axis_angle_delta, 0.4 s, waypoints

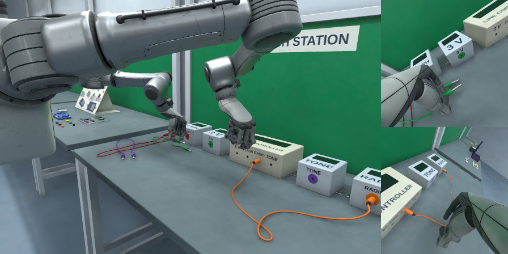R 596 -247 120, 6 20 -98, -3 -98 -21, 9, tips 17 33 122, 18 69 124, 6 47 80, -11 43 71. L 616 92 46, -17 -7 -98, -98 -4 17, 0, tips 18 -41 121, 19 -64 122, 7 -47 71, -11 -44 63. Base. Camera -13 -731 376, 63 73 -25, 76 -65 0

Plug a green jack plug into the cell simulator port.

right position: 0.1 -0.1 -0.1; rotation: -0.23 0.97 0.08 0.1; thumb: 0.0 0.1 -0.1; index: -0.1 -0.1 -0.1; middle: 0.0 0.0 0.0; ring: 0.0 0.0 -0.1
left position: -1.2 -3.3 1.8; rotation: -0.17 0.60 0.78 34.8; gripper: 0.0; thumb: 0.5 -3.4 -2.0; index: 0.8 3.3 -2.4; middle: 0.0 -0.1 -0.3; ring: 0.0 -0.3 -0.3
base: 0.0 0.0 0.0
